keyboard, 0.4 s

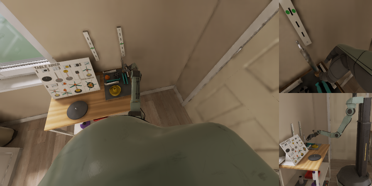R -121 717 719, -65 64 41, 55 3 83, 25, tips 20 26 148, 20 87 150, 8 52 89, -13 48 80. Base. Camera 797, 0 86 52, 100 0 0

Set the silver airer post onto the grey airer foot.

> a23 f10 w14
